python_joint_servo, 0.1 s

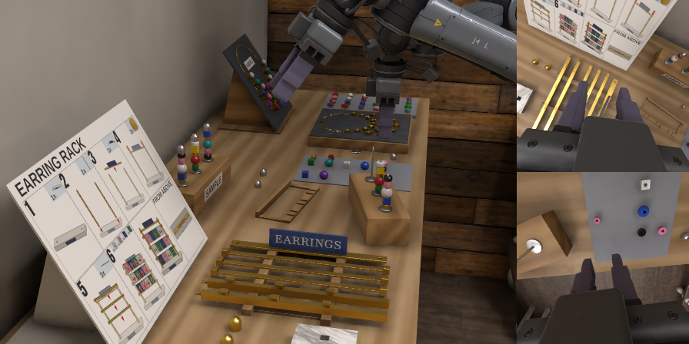R joints -18 19 -45 116 40 -90 11, 228 -111 127, 0 1 -100, -5 -100 -1, 25. L joints -14 0 4 134 13 -85 -9, 431 301 327, 57 7 -82, 14 -99 1, 40. Torso joints 700. Base. Camera 364 1515 655, 8 -93 -36, -100 -9 1
right.servo_j([-0.308, 0.327, -0.790, 2.027, 0.704, -1.578, 0.190])
right.gripper.move(0.025)
left.servo_j([-0.246, 0.004, 0.071, 2.337, 0.224, -1.485, -0.148])
left.gripper.move(0.040)
torso.move(0.700)
base.move(0.000, 0.000, 0.000)

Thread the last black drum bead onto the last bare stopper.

right.servo_j([-0.456, 0.209, -0.555, 1.975, 0.664, -1.452, 0.020])
left.servo_j([-0.246, 0.007, 0.069, 2.337, 0.224, -1.484, -0.145])
